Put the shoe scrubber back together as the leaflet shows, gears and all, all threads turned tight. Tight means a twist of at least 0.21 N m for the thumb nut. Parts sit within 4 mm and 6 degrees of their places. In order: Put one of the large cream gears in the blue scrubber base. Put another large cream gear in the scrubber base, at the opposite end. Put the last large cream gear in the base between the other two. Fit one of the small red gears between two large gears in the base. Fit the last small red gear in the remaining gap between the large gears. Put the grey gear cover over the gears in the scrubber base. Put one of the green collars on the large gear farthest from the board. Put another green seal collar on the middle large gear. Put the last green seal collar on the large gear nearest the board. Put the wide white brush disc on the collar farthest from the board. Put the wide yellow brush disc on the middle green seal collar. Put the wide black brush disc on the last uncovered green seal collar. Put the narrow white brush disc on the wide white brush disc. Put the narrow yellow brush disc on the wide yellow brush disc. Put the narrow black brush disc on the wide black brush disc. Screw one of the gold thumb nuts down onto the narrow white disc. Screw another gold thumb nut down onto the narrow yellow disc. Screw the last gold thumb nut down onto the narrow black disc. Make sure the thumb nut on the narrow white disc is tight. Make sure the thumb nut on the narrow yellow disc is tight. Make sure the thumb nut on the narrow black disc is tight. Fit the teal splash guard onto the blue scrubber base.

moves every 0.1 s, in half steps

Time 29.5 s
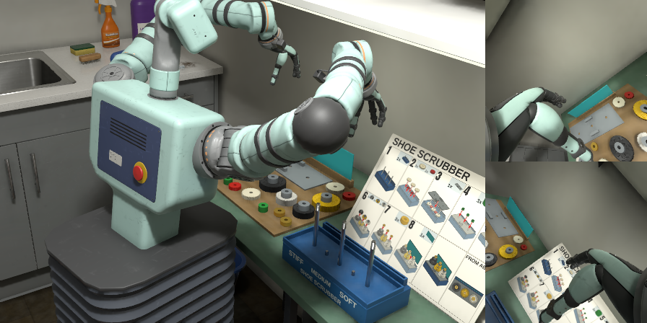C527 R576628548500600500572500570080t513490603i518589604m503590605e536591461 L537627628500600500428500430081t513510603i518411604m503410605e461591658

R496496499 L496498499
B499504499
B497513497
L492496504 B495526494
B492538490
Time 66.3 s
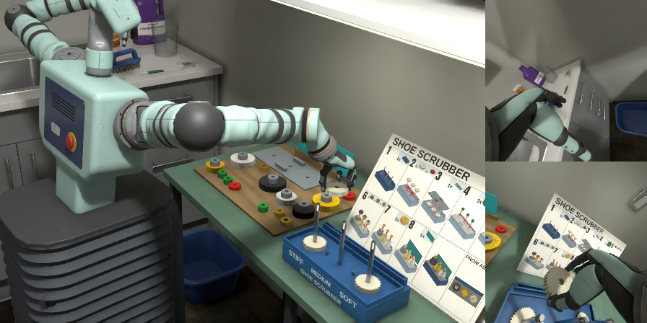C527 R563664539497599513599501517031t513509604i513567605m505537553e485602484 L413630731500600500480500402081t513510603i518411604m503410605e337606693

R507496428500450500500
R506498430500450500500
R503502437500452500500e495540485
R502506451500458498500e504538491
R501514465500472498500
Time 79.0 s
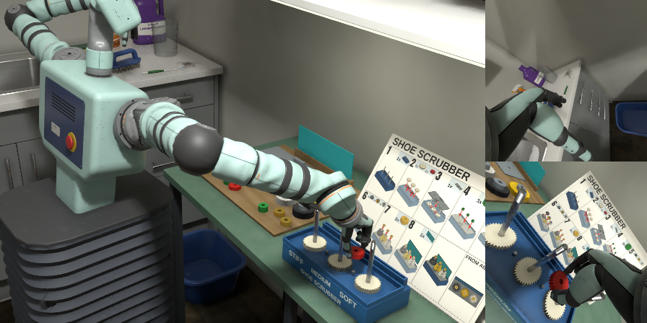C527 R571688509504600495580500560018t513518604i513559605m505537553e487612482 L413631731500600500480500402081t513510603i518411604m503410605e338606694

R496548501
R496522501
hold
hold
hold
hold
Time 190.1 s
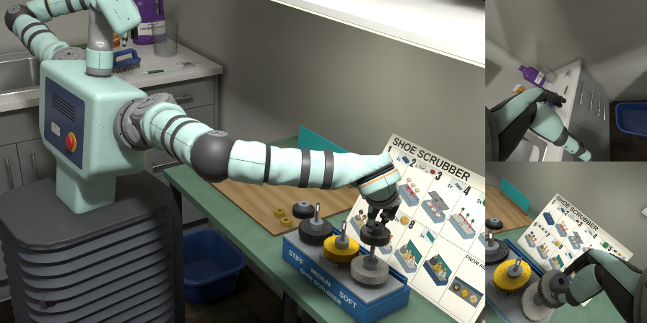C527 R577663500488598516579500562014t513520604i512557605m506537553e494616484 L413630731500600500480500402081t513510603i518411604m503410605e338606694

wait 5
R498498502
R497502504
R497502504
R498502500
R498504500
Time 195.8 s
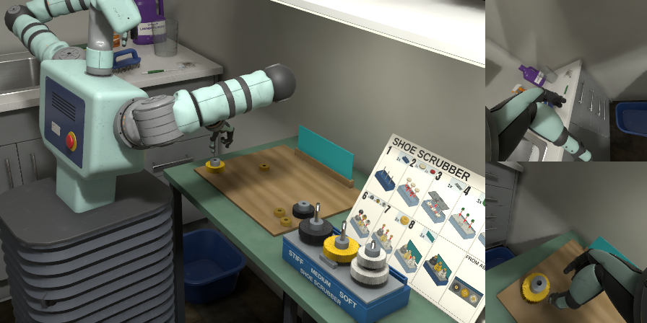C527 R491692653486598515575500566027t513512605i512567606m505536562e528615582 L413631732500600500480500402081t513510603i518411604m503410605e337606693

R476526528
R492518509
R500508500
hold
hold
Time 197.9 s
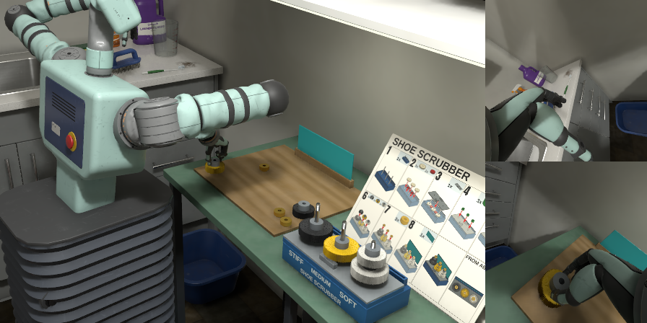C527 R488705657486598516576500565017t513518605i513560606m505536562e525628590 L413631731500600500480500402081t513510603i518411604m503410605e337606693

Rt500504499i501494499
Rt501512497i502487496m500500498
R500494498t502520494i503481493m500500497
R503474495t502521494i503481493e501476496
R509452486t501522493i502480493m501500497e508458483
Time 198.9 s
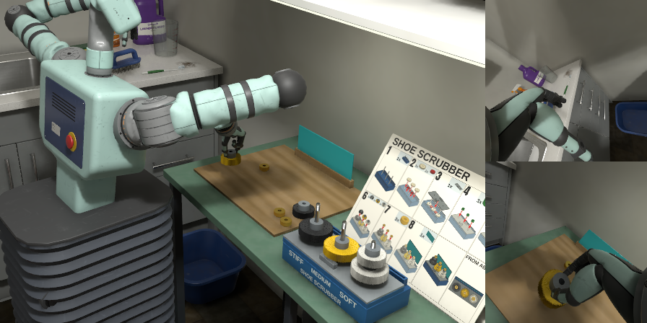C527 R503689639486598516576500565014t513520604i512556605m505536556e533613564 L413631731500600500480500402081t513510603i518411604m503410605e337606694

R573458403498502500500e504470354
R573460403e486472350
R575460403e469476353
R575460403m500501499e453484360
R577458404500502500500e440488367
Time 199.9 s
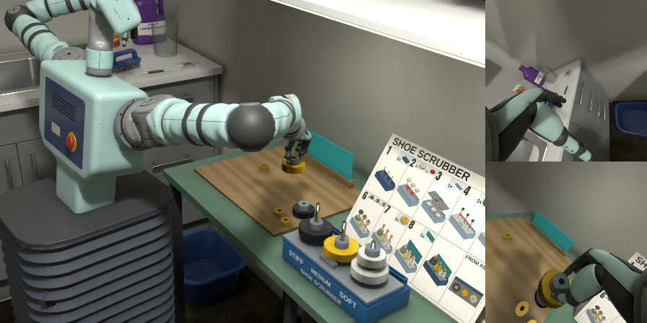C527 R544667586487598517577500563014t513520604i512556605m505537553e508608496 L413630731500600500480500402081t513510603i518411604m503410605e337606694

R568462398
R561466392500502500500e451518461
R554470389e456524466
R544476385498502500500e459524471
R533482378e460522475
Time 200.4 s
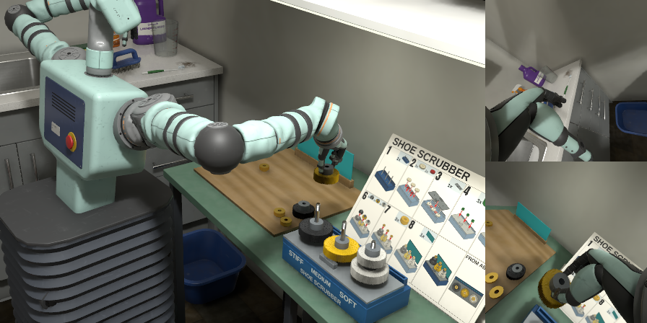C527 R560659556487598517578500562014t513520604i512556605m505537553e494614484 L413630731500600500480500402081t513510603i518411604m503410605e337606694

R522488376e458522477
R511494376e459522479
R506500381498502500500e466518485
R506504393e472518488
R503516427
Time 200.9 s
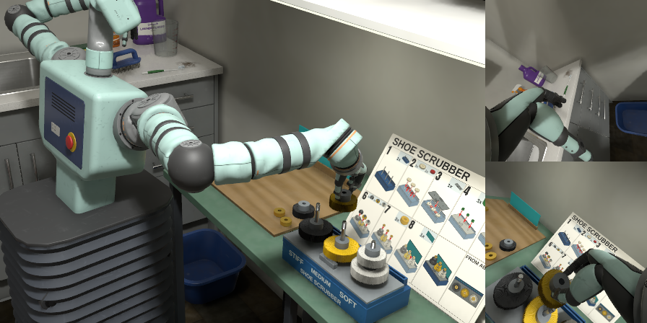C527 R564659523487598518579499562014t513520604i512556605m505537553e484620479 L413630731500600500480500402081t513510603i518411604m503410605e338606694

R499524463
R499516485
R499502496
hold
hold
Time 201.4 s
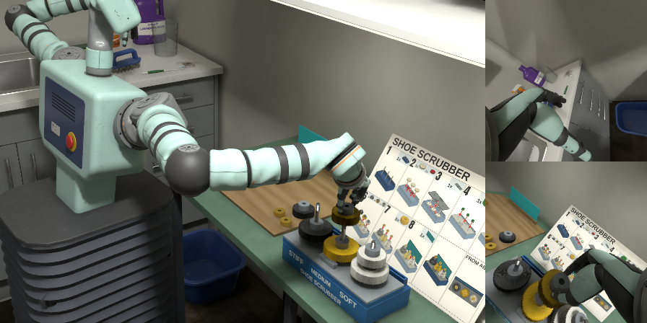C527 R565663518487598517579500561014t513520604i512556605m505537553e483621479 L413631731500600500480500402081t513510603i518411604m503410605e338606694

hold
hold
R498498502
hold
R498496502
Rt500521494m500501500
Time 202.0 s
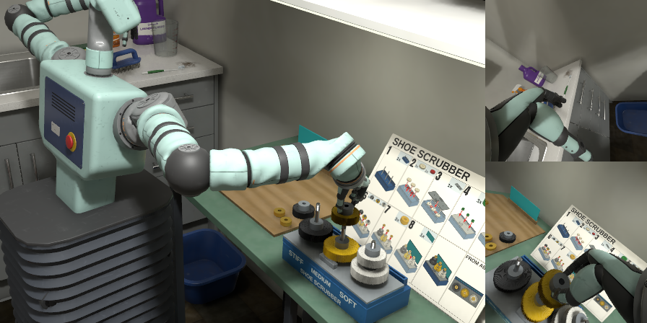C527 R565663519487598517579500561014t513520604i512556605m505537553e483621479 L413630731500600500480500402081t513510603i518411604m503410605e338606694

hold
hold
hold
hold
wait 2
R498500502
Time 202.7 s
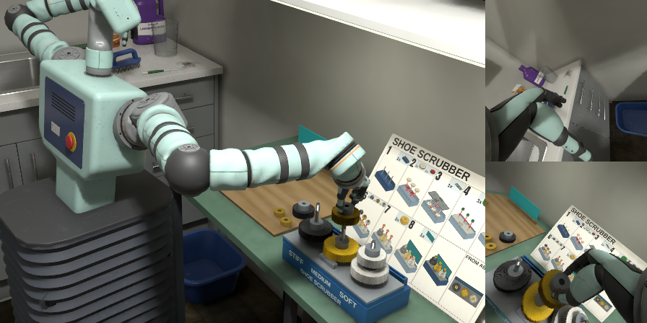C527 R565663519487598517579500561015t512520604i512556605m505538553e483621479 L413630731500600500480500402081t513510603i518411604m503410605e338606694

R498504502
R498506502
R498510500
R498516500
R498524500
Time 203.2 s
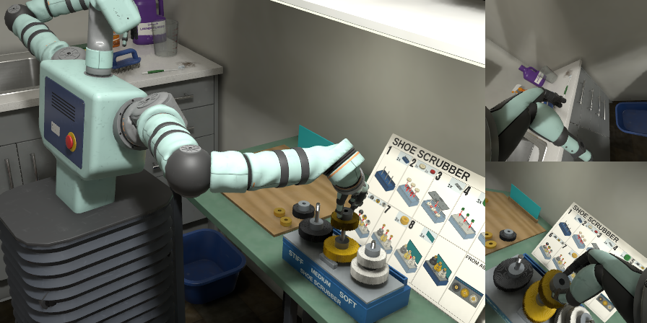C527 R565667519487598517579500562015t512520604i512556605m505538553e483622479 L413630731500600500480500402081t513510603i518411604m503410605e338606694

R498534500
R498540500
R498534500
R498522498
R498512500
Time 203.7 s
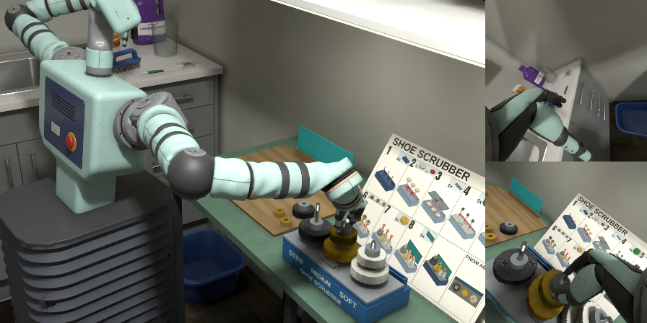C527 R565676519487598517579500561015t512520604i512556605m505538553e484623479 L413630731500600500480500402081t513510603i518411604m503410605e338606694

R496504499
R496500499
hold
hold
Rt501511498i502490498
Rt501500500i500499500
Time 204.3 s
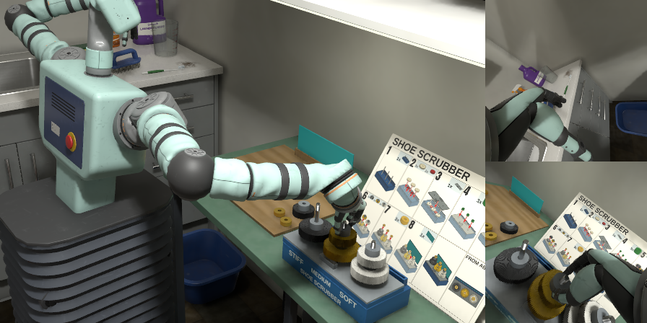C527 R565677519487598517579500561015t512519604i512557605m505538553e484623479 L413630731500600500480500402081t513510603i518411604m503410605e338606694

Rt500499500i500501500
Rt500498500i500501500
Rt500498500i500502500
R498494500t500498500i500502500
R497476504t500493500i500508500m500499503
R495456513t500495500m500498506
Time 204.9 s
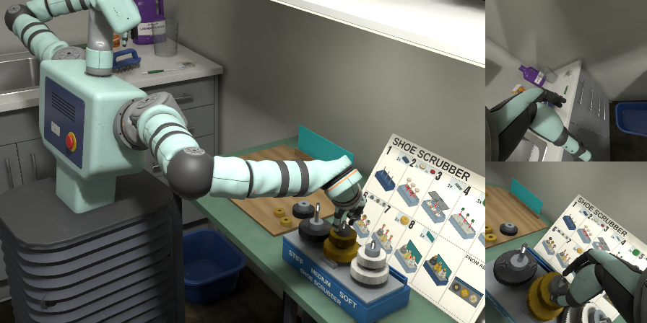C527 R565674520487598517579500561024t512514605i512563606m505538554e483623479 L413630731500600500480500402081t513510603i518411604m503410605e338606694

R491450545m500498506
R485456581500498500500m500499506
R481474604m500500504
R478494616e532480515
R480512618502498500500m500501502e545482521
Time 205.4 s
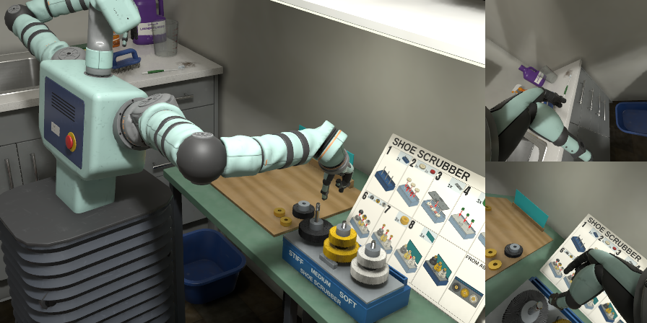C527 R560668545487598516578500562027t512512605i512567606m505536561e488616481 L413631731500600500480500402081t513510603i518411604m503410605e338606694

R479524614502496500500e555478530
R479538610e565474540
R480548606500498500500e573474550
R481556602500496498500e577478561
R482564596
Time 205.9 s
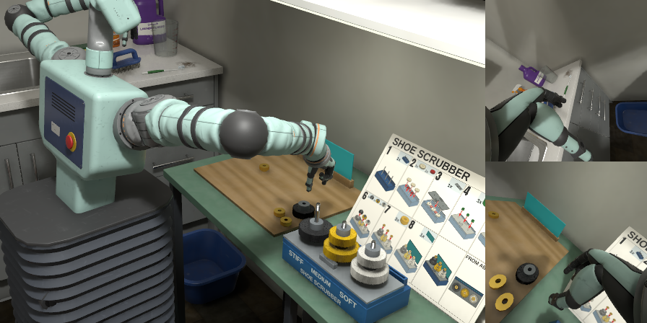C527 R556681575486598515576501565028t512512605i512567605m505537563e507610493 L413631731500600500480500402081t513510603i518411604m503410605e338606694

R484564589
R484558576502498500500
R488548551
R493536525
R498520508
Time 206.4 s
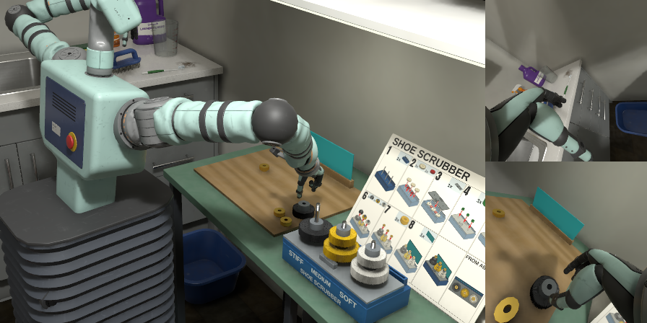C527 R553695591485598516576501565028t512512605i512567606m505537563e522610510 L413631731500600500480500402081t513510603i518411604m503410605e337606694

R500508498
R500502498
hold
hold
hold
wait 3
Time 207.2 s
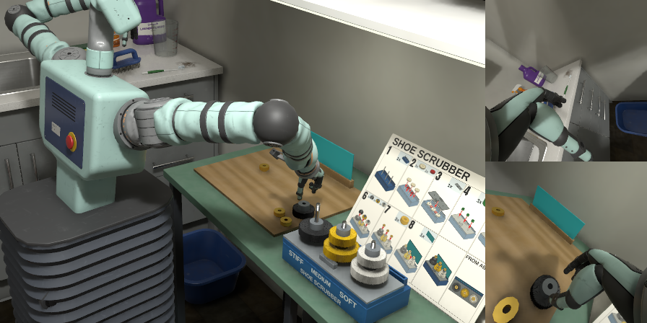C527 R553696591486598516576500565028t512512605i512567606m505537563e522611511 L413631731500600500480500402081t513510603i518411604m503410605e337606694

R501498496
hold
R498496498
hold
hold
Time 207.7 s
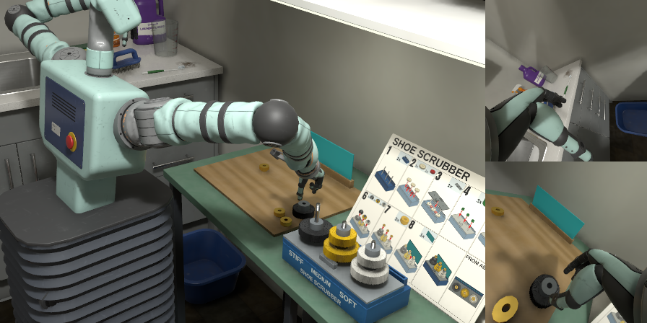C527 R553696590486598516576500565028t512512605i512567606m505537563e522611510 L413631731500600500480500402081t513510603i518411604m503410605e337606694

R493516505
R490534510
R492538509500500498500
R495534503
R496520499
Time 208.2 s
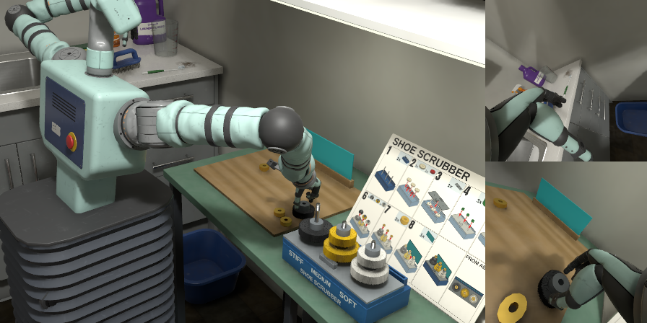C527 R552705592487598516576500565028t512512605i512567606m505537563e525616513 L413631731500600500480500402081t513510603i518411604m503410605e337606694

R498506498
hold
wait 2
Rt501503500i501497500
Rt501505500i501495500
Ri500495500
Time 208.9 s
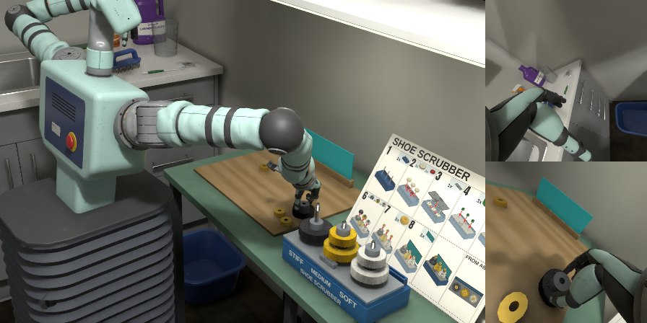C527 R552705592487598516576500565023t513514605i513564606m505537563e526617514 L413631731500600500480500402081t513510603i518411604m503410605e337606694

Rt500505500i500495500
Rt500504500i500494500
Rt500504500i500494500
Rt500504500i500494500
Rt500503499i500496499
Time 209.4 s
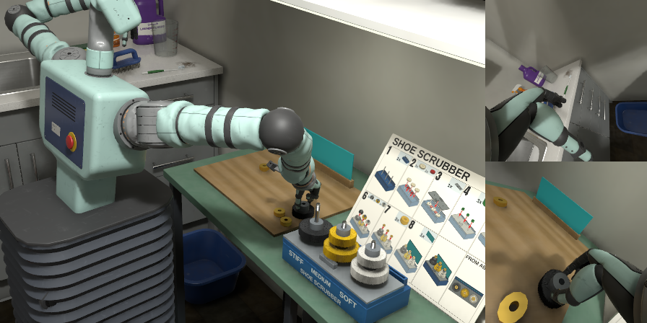C527 R552705592487598516576500565017t513518605i513558606m505537563e526617514 L413631731500600500480500402081t513510603i518411604m503410605e337606694

Rt500511498i501489497m500500498
R498492498t501519495i502482494m500500497
R499474496t502521494i503481493
R500450488t502522493i504480493m500500497e483466484
R499424465m500500497
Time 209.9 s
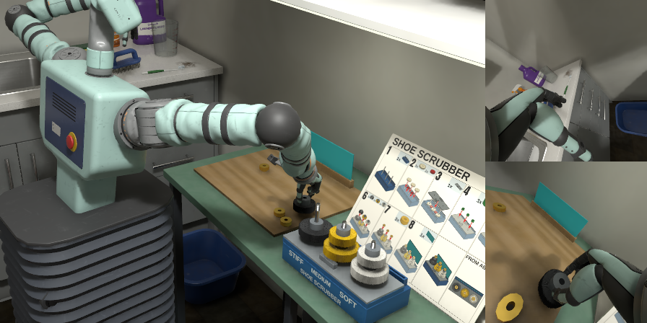C527 R552698590487598516576500565014t513520604i514557605m505537559e524613511 L413631731500600500480500402081t513510603i518411604m503410605e337606694

R498408440500502500500t501521494
R498406422m500500497
R498410410500502502500
R499412406500502502500
R499414406t503521494i501480493m500500498
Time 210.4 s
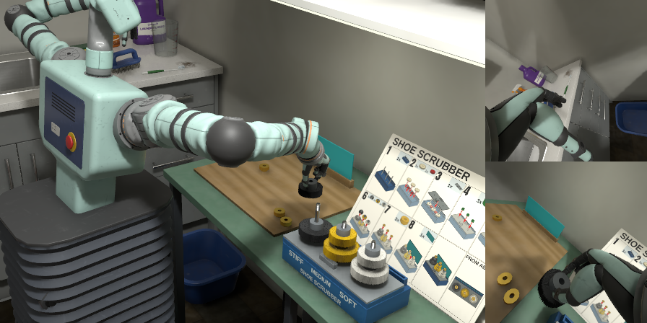C527 R552673567488598516577499563014t512520604i515557605m505537556e501611489 L413630731500600500480500402081t513510603i518411604m503410605e337606694

R499416404500502502500e417532448
R500422400e427536460
R499444398500502500500m500501498
R498470402
R498500428498502502500
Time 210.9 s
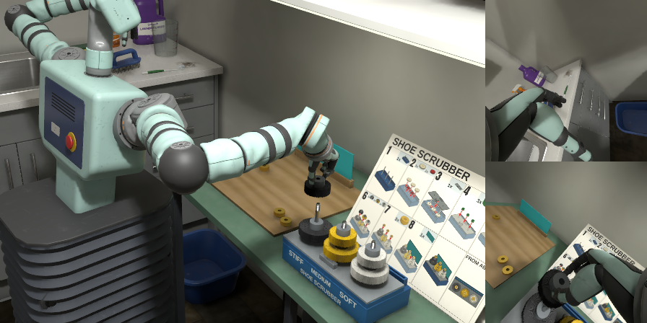C527 R552659541488598517578499562015t513520604i513557605m505538553e480620478 L413630731500600500480500402081t513510603i518411604m503410605e338606694

R500520459
R502516482
hold
hold
hold
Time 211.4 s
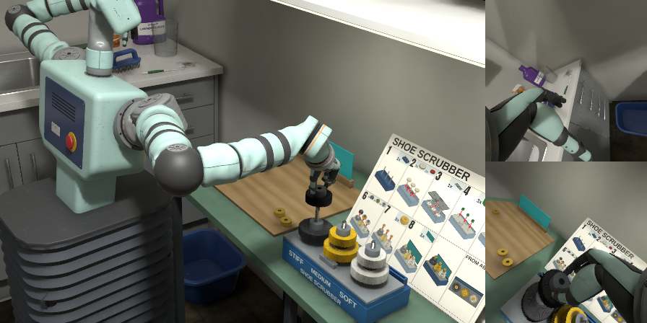C527 R552663538487598516579500562015t513520604i513557605m505538553e478621477 L413631731500600500480500402081t513510603i518411604m503410605e338606694

hold
hold
R498498500
hold
hold
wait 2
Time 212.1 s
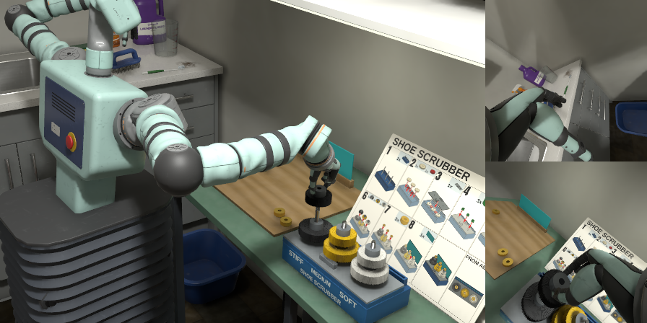C527 R552663538487598516579500562015t513520604i513557605m505538553e478621477 L413630731500600500480500402081t513510603i518411604m503410605e338606694

R500500500
R500504500
R500506500
R498510500
R498518500
